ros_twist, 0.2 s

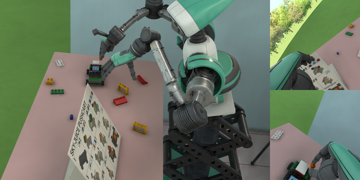R 541 -235 109, 24 5 -97, 20 -98 0, 3, tips 15 33 124, 16 59 125, 7 44 66, -10 41 59, -21 41 54. L 416 269 322, 0 0 -100, -100 0 0, 96, tips 15 12 123, 21 -106 124, 4 -106 125, -12 -107 122, -28 -104 102. Base. Camera 349 1708 1251, 0 -82 -57, -100 -6 8

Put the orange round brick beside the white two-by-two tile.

right_twist: {linear: {x: -0.004, y: -0.002, z: -0.006}, angular: {x: 0.01, y: 0.02, z: 0.00}}
right_gripper: {position: 0.000}
right_thumb: {thumb_x: 0.000, thumb_y: 0.000, thumb_z: 0.000}
right_index: {index_x: 0.000, index_y: 0.000, index_z: 0.000}
right_middle: {middle_x: 0.000, middle_y: 0.000, middle_z: 0.000}
right_ring: {ring_x: 0.000, ring_y: 0.000, ring_z: 0.000}
right_little: {little_x: 0.000, little_y: 0.000, little_z: 0.000}
left_twist: {linear: {x: 0.000, y: 0.000, z: 0.000}, angular: {x: 0.00, y: 0.00, z: 0.00}}
left_gripper: {position: 0.096}
left_thumb: {thumb_x: 0.000, thumb_y: 0.000, thumb_z: 0.000}
left_index: {index_x: 0.000, index_y: 0.000, index_z: 0.000}
left_middle: {middle_x: 0.000, middle_y: 0.000, middle_z: 0.000}
left_ring: {ring_x: 0.000, ring_y: 0.000, ring_z: 0.000}
left_little: {little_x: 0.000, little_y: 0.000, little_z: 0.000}
cmd_vel: {linear: {x: 0.000, y: 0.000}, angular: {z: 0.00}}
